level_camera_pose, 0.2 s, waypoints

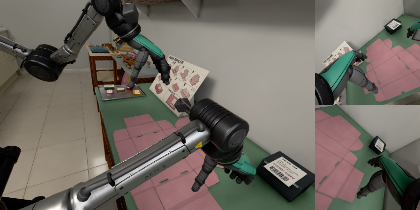R 170 318 223, -6 100 -3, 89 7 44, 96, tips 15 -12 123, 21 106 124, 4 106 125, -13 107 122, -28 104 102. L -9 156 419, 0 100 0, -90 1 -44, 96, tips 15 12 123, 21 -106 124, 4 -106 125, -13 -107 122, -28 -104 102. Base. Camera 457, 5 49 87, 100 -9 0
R543579306494600497589507544096t500500500i500500500m500500500r500500500l500500500 L498539355500600500410501456096t500500500i500500500m500500500r500500500l500500500 B500500500

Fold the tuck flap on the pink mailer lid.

R543580306494600497589507544096 L498539355500600500410500456096
